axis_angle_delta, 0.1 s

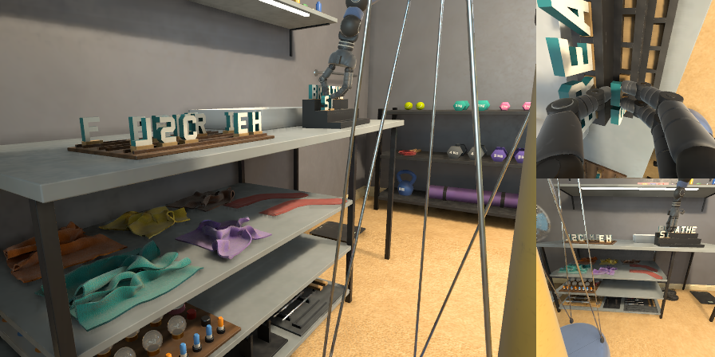R 653 -657 930, 24 2 -97, -96 -16 -24, 12, tips 0 -33 177, 15 1 173, -15 1 172. Base. Camera -118 645 906, 64 -74 -21, -76 -65 -2

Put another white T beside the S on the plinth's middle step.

position: 0.0 0.0 -0.4; rotation: -0.16 -0.99 0.00 0.1; gripper: 0.0; thumb: 0.0 0.6 -0.1; index: 0.0 -0.3 -0.1; middle: 0.0 -0.4 -0.2
